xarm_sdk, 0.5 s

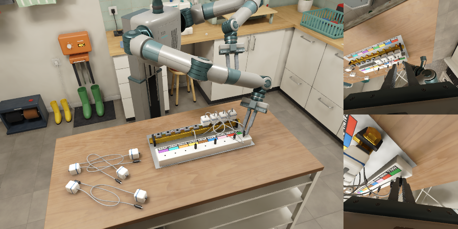R 736 -163 80, 4 -62 -78, 100 7 0, 11. L 561 4 271, 39 -43 -82, 75 66 1, 29. Base. Camera 1066 -1105 949, -51 59 -62, 78 62 -5
right.set_servo_cartesian([735.9, -162.8, 79.7, 179.8, 38.3, 93.7])
right.set_gripper_position(73)
left.set_servo_cartesian([560.9, 4.0, 270.6, 179.5, 35.4, 131.1])
left.set_gripper_position(190)
base.move(0.0, 0.0, 0.0)

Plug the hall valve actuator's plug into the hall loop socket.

right.set_servo_cartesian([732.9, -163.3, 57.0, 180.1, 36.8, 93.9])
right.set_gripper_position(0)
left.set_servo_cartesian([560.4, 4.2, 270.8, 179.4, 35.3, 131.0])
